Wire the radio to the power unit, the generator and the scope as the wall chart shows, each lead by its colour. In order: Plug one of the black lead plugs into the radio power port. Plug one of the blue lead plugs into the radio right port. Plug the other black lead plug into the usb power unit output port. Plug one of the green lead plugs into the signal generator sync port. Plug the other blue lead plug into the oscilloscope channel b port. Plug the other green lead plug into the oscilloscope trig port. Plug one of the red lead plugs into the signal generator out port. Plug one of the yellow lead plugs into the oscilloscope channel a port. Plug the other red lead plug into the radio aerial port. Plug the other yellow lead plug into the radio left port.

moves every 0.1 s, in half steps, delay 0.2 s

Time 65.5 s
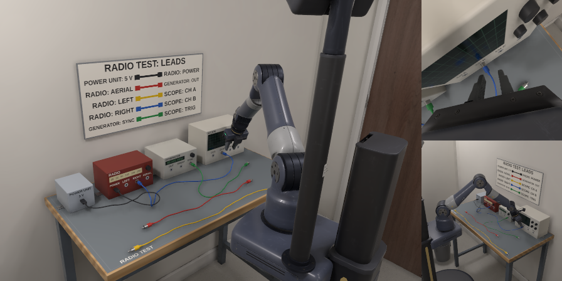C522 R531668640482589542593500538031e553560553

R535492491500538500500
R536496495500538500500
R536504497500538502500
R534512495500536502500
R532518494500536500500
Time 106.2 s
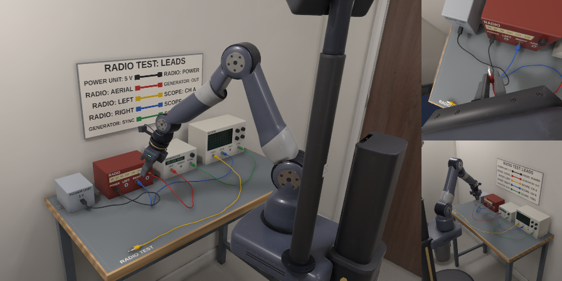C522 R445651536460591512529500596013e524539503

R506562574502536500500
R499570564500536502500
R496574552500536502500
R495570542500532502500
R494554531500524500500
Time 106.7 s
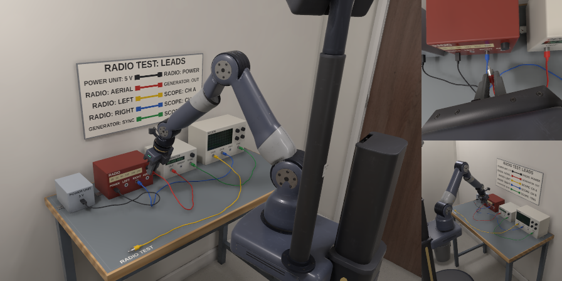C522 R447663557466591525559500581013e516547513

R496540520500518500500
R499522510
R500512504
R502504502500502500500
R502500500
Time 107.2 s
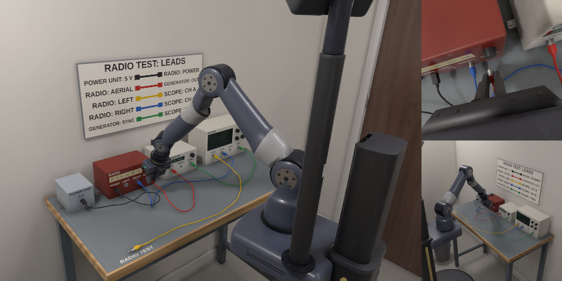C522 R445677565472591531574500567013e508558519

hold
hold
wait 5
R503500510
R504502520
R500502520
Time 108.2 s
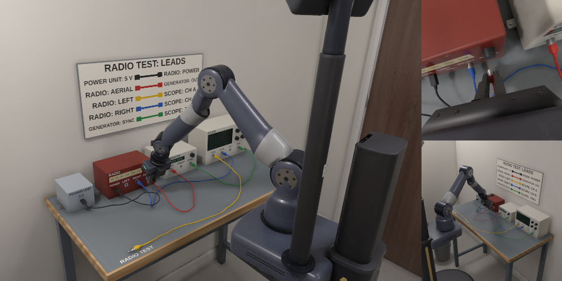C522 R445678565472591531574500567013e507558519

R495500516
R495498512
R495498510
R495498508502500502500
R491498513
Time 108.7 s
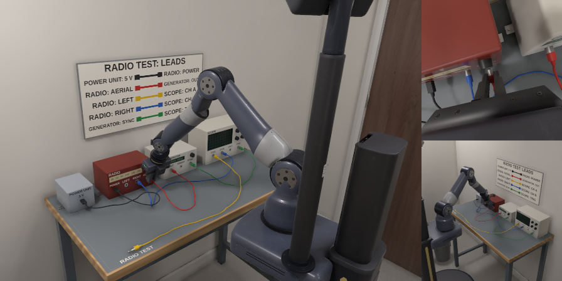C522 R444678570472591531574500567013e507560522

R487498517502500502500
R484498521
R480498524504500506500
R480498524
R482498521
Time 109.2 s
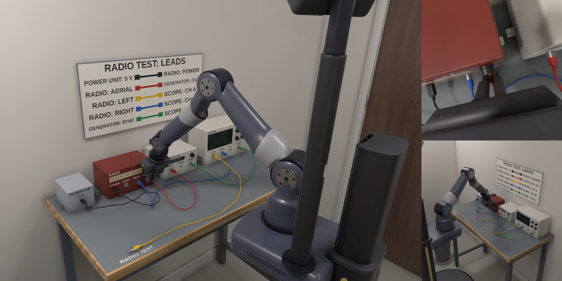C522 R442678572472591531574500567013e506562523

hold
hold
R489498513
R496498504504500504500
R502498500502500502500
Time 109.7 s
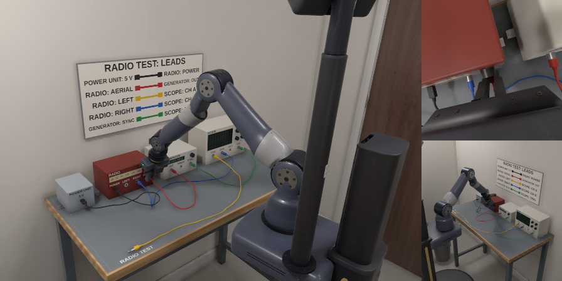C522 R442678572472591531575500567013e506562523

R504498500
R504498500
R504498500500500500500
hold
hold
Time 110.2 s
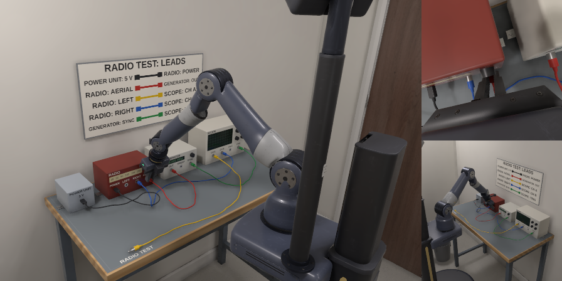C522 R442678572472590532574500567013e506561522

R504498498500500500518
hold
hold
hold
R502496498
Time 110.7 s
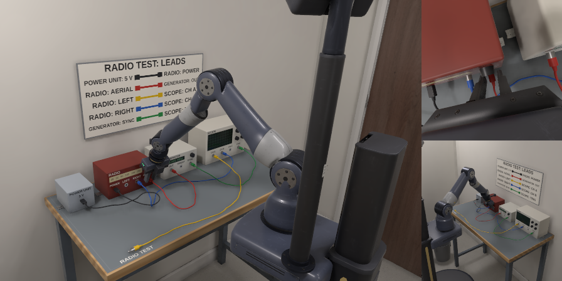C522 R442678572472590532574500567026e506561522

R509484487500498500500
R518470473500492500500
R521462454500482500500
R517464440500472500500
R513470429500466500500
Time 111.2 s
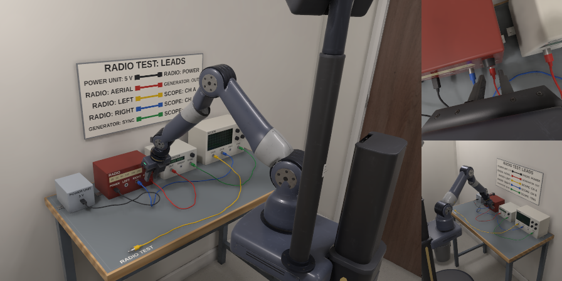C522 R444675569471591531572500569031e508558520

R510476425500464500500
R508480421500464500500
R506484421500464500500
R506488419500464500500
R504492419500464500500
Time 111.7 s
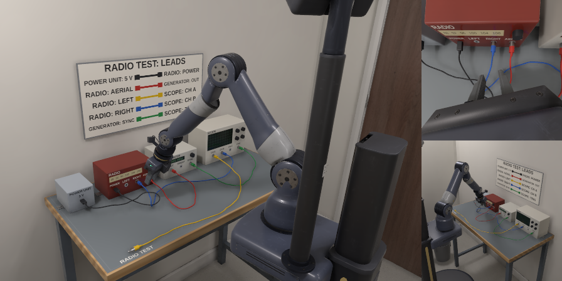C522 R447667548462590520545499589031e515548512

R502494420500464500500
R500496420498464500500
R500498418498462500500
R500498418500462500500
R500498418500464500500
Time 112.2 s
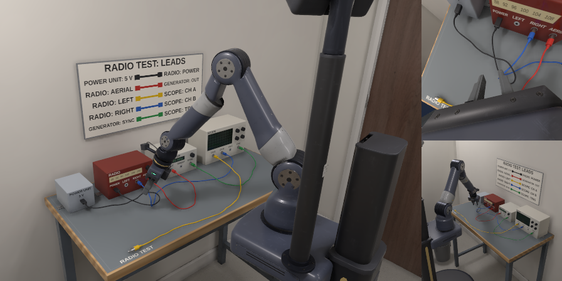C522 R447666526458590506513500599031e517543504

R502502418500464500500
R500504420500464500500
R502506420498464500500
R502508418498464500500
R502510420500462500500
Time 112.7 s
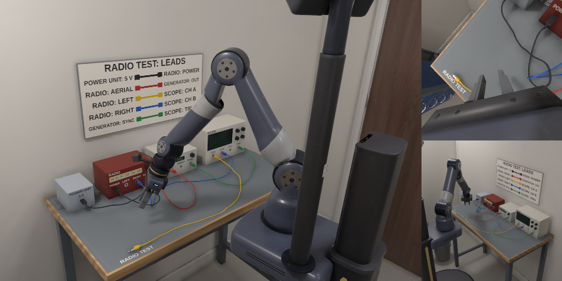C522 R447666504458590492479499598031e517542497

R502516420500462500500
R502520422498464502500
R502524428498466502500
R505528435500468500500
R504526454500476500500
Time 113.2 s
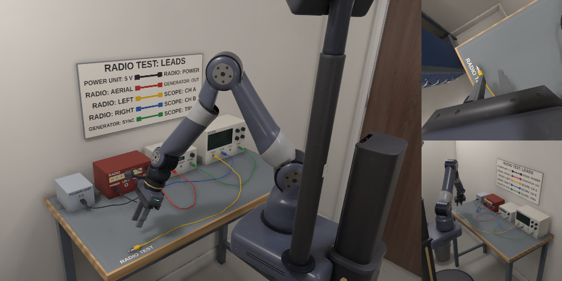C522 R447670484462590479451500587031e512544490

R504522470500482500500
R503512484498488500500
R502506494
R502502498500498500500
hold
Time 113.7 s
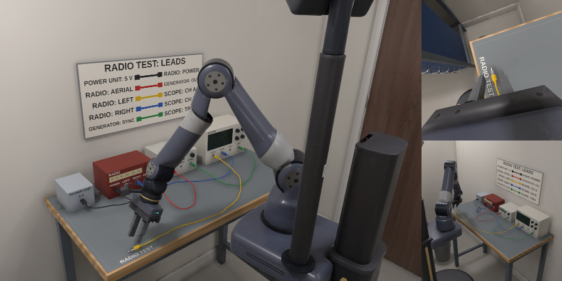C522 R447677472468590471433500574031e506549487

hold
hold
R502512502
R502526502
R502536502
R500534502
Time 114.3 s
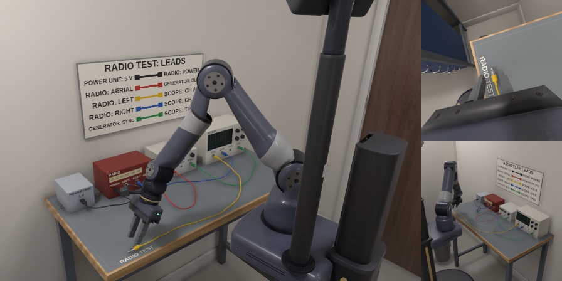C522 R447678472468590471433500574031e505550487

R502528502
R502518502
R502508502
hold
R502500500
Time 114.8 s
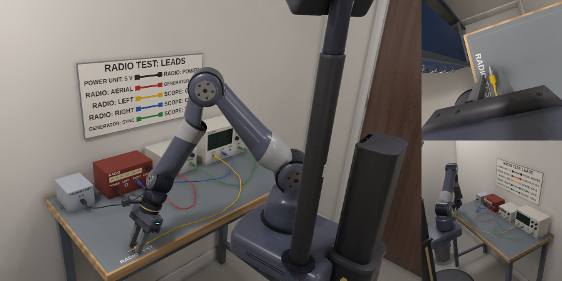C522 R447686472468590471433500574031e500555487

R502500500500500500476
hold
hold
R500498502500500502500
hold
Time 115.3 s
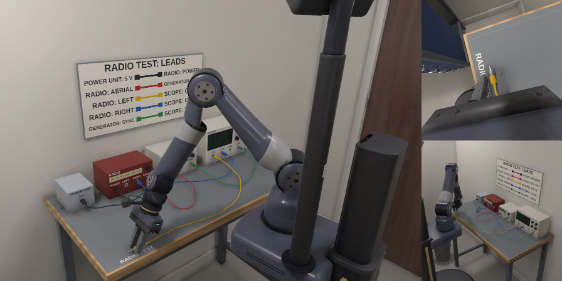C522 R447687472468590471433500574018e499556487

hold
hold
hold
R497482510500506500500
R490462521500512500500
R482444531500522500500
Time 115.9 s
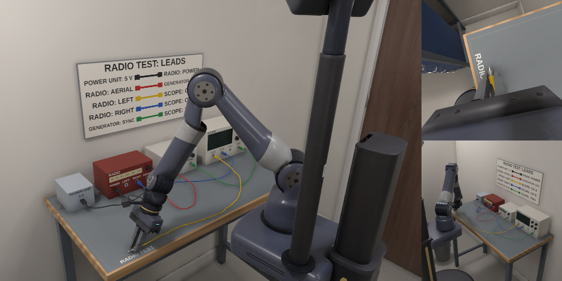C522 R447687472468590471433500574013e500556487

R479436538500530500500
R477428544500534500500
R476426550500536500500
R478430552500536500500
R478432552500536500500
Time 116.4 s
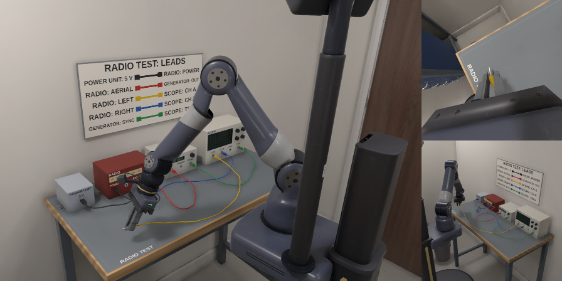C522 R441670482462590480453500588013e508547489

R478434558500538502500
R481440562498536500500
R481442566498536500500
R481448570500536500500
R486458575502538500500
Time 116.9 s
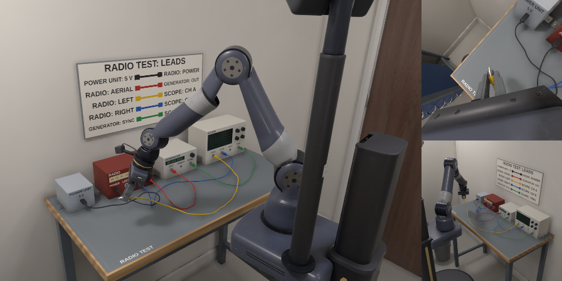C522 R435653497457590493485500599013e518540491

R488468583500538500500
R493486587500536502500
R497504587500536502500
R497522585500536500500
R496536579500536500500
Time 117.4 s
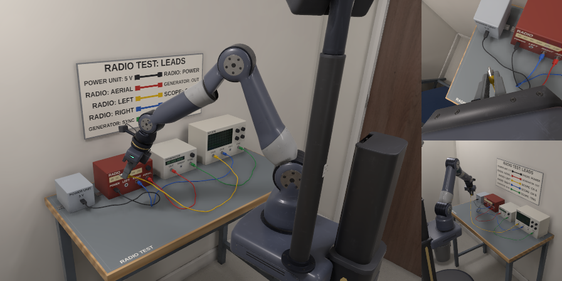C522 R431645516457590507516500599013e521539495

R495550571500536500500
R493560563500536500500
R492566555502536500500
R494568549502536502500
R491568541500534502500
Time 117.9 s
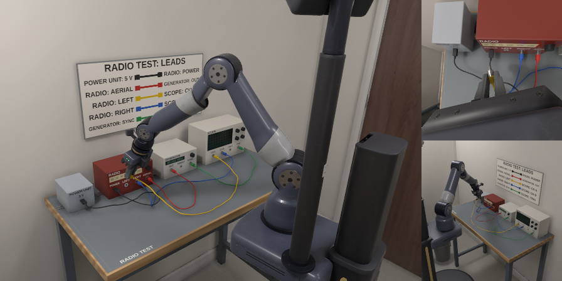C522 R429658538463590522551500586013e512547503

R493566535500532502500
R496550524500524500500
R497534514500516500500
R499520508500510500500
R500510504
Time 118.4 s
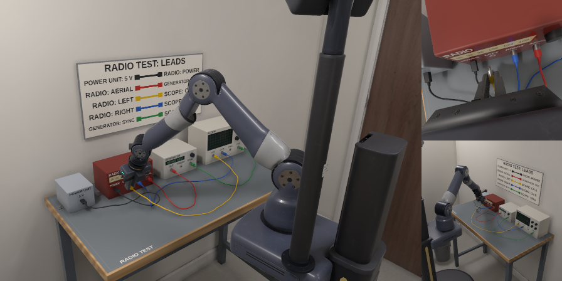C522 R427675548470590531572500569013e500560508

R502504502
hold
hold
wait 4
R501498510
R502500520
